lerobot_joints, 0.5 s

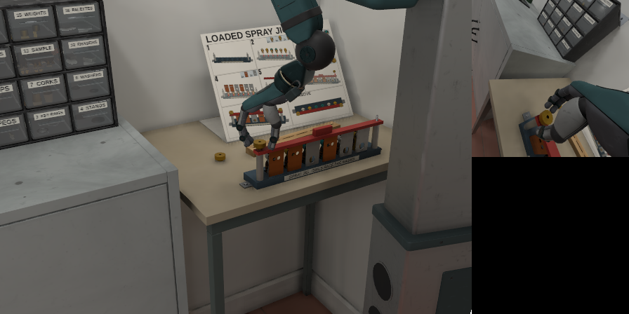R joints -46 80 128 -65 -2, 274 239 110, 2 -2 -100, 67 74 0, 38, tips 15 20 125, 24 73 125, 7 73 125. Torso joints 942. Base. Camera -722 516 551, 89 -20 -42, -23 -97 -2
{"j1.pos": -45.7, "j2.pos": 79.8, "j3.pos": 128.3, "j4.pos": -65.1, "j5.pos": -2.3, "grip.pos": 40, "thumb_x.pos": 14.9, "thumb_y.pos": 19.9, "thumb_z.pos": 124.6, "index_x.pos": 23.8, "index_y.pos": 73.1, "index_z.pos": 125.3, "middle_x.pos": 6.6, "middle_y.pos": 73.5, "middle_z.pos": 125.3, "t1.pos": 941.8, "forward.pos": 0.0, "left.pos": 0.0, "turn_left.pos": 0.0}

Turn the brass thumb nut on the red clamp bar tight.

{"j1.pos": -48.8, "j2.pos": 68.6, "j3.pos": 119.1, "j4.pos": -18.4, "j5.pos": -24.6, "grip.pos": 40, "thumb_x.pos": 15.0, "thumb_y.pos": 18.9, "thumb_z.pos": 124.7, "index_x.pos": 23.8, "index_y.pos": 73.2, "index_z.pos": 125.3, "middle_x.pos": 6.6, "middle_y.pos": 73.4, "middle_z.pos": 125.4, "t1.pos": 941.7, "forward.pos": 0.0, "left.pos": 0.0, "turn_left.pos": 0.0}
